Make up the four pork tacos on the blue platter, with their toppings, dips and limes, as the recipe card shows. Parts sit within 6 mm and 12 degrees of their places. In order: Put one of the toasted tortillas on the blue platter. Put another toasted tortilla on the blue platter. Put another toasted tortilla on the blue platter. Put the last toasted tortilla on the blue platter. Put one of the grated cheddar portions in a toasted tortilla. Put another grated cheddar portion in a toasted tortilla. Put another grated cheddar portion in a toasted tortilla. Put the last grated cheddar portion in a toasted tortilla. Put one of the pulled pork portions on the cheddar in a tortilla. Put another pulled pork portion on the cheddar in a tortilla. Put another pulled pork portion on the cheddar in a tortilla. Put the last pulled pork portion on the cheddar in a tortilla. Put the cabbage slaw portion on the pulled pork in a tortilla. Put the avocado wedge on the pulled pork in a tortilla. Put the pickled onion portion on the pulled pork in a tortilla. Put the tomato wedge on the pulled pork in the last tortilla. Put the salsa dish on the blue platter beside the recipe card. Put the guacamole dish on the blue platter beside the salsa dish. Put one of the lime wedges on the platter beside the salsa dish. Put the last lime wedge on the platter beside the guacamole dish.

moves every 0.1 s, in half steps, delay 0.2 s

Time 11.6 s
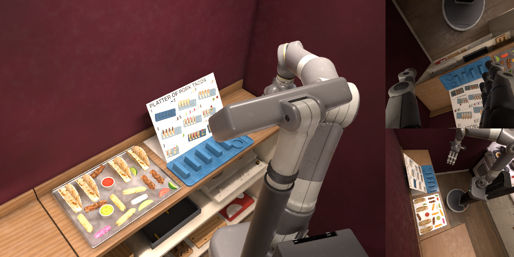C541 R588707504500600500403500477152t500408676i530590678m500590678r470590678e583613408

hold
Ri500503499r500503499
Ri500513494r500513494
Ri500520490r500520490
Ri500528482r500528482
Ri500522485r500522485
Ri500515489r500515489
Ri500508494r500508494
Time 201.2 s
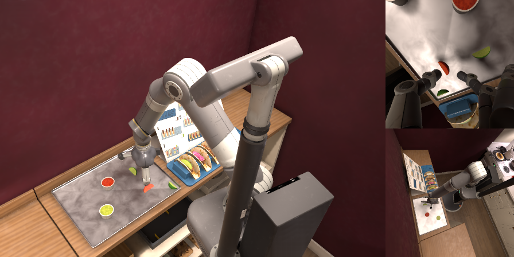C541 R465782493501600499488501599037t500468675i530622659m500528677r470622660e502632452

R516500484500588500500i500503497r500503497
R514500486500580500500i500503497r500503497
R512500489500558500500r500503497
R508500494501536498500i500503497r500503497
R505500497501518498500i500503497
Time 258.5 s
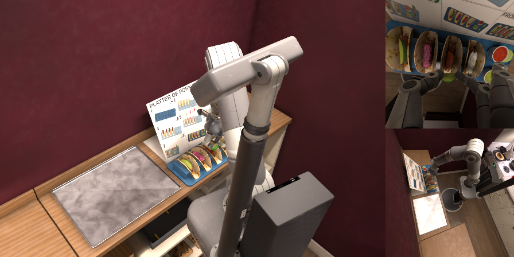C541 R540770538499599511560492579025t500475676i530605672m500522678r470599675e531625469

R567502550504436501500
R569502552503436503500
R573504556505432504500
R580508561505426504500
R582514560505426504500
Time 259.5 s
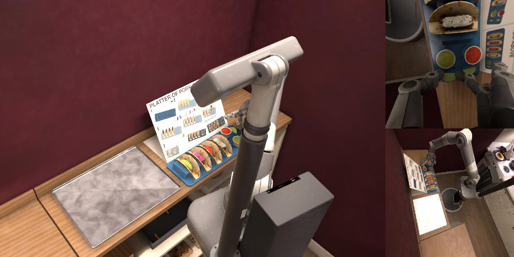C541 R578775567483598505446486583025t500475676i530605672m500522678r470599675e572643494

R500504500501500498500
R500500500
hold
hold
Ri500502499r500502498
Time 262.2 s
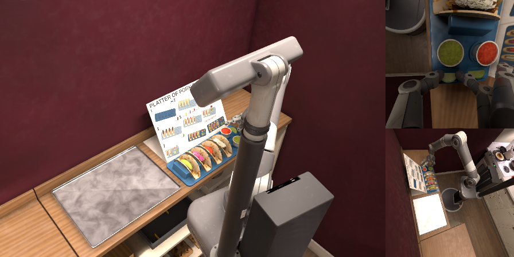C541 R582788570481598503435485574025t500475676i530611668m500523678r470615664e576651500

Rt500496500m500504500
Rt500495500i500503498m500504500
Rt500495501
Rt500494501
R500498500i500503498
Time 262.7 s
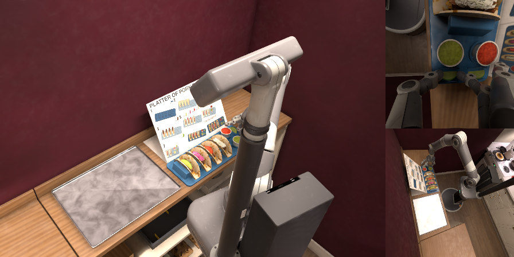C541 R582788570481598503435485574030t500473675i530608671m500527678r470612666e576651500

R500486500t500494501
R500466500
R500436500t500499500i500507495r500505497
R500412500t500501500i500507495m500501500r500509494
R501392498t500502500r500510493
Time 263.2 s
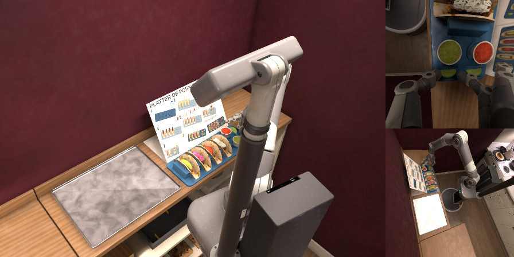C541 R582783570481598504435485574037t500467676i530611668m500528678r470612666e575649498

R505386494498500499500i500506495r500507494
R518404478497500487500i500507494
R531432463494502476500i500507494r500503497
R531462463494502476500i500505495r500504496
R526486469494500479500
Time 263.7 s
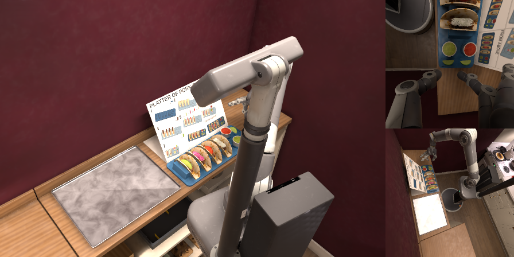C541 R585756567488599504434489575036t500469676i530621661m500528678r470621660e571635486

R517498483r500505496
R505500497498500496500
hold
Rr500501499
hold
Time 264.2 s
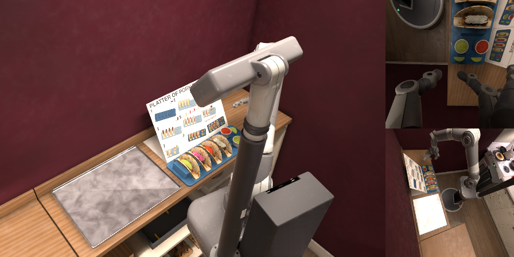C541 R590753561499600501434499575036t500469676i530624657m500528678r470624657e565630482

hold
hold
hold
hold
hold
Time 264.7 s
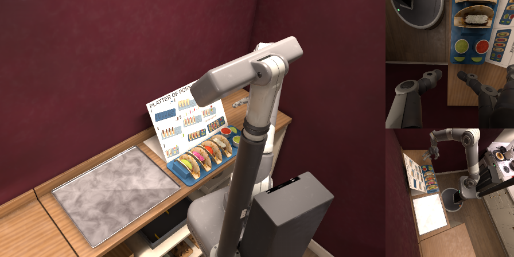C541 R590753562499600500434499575036t500469676i530624657m500528678r470625657e565630482

hold
hold
hold
hold
hold
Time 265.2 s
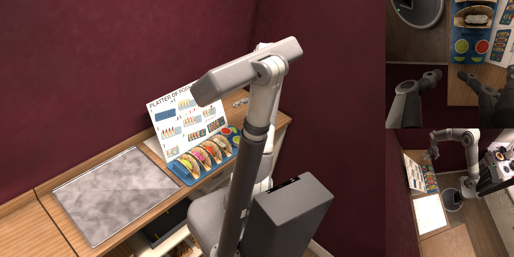C541 R590753562499600500434499575036t500469676i530624657m500528678r470625657e565630482

done
